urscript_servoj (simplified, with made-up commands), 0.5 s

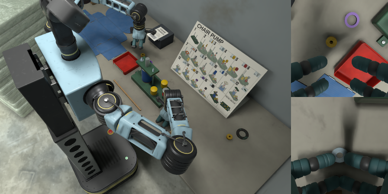R joints 91 73 -117 131 73 -71 53, 341 -259 -1, 0 0 -100, 99 12 0, 10, tips 19 -13 109, 19 13 109, -19 6 109, -19 -6 109. L joints 99 48 -104 108 -86 81 -76, 453 179 100, 0 0 -100, -71 -70 0, 29, tips 19 23 109, 19 -23 109, -19 -23 109, -19 23 109. Torso joints 671. Base. Camera -36 -631 999, 30 46 -83, 84 -54 0
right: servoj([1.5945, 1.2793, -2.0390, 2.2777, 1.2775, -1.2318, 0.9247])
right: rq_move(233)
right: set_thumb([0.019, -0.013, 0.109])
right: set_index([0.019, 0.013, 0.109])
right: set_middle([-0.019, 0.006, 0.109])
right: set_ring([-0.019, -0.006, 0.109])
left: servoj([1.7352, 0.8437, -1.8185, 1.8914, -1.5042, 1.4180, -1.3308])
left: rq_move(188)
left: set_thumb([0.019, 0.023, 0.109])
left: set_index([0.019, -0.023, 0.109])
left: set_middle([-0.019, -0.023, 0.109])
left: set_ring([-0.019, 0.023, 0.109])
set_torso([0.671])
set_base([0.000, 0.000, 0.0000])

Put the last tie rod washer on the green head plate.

right: servoj([1.7432, 1.0931, -1.8323, 2.2954, 1.5595, -1.4423, 1.0534])
right: rq_move(255)
right: set_thumb([0.019, -0.010, 0.107])
right: set_index([0.019, 0.009, 0.106])
right: set_middle([-0.019, 0.001, 0.106])
right: set_ring([-0.019, -0.002, 0.106])
left: servoj([1.7342, 0.8435, -1.8190, 1.8901, -1.5049, 1.4170, -1.3319])
left: rq_move(187)
left: set_ring([-0.019, 0.023, 0.110])
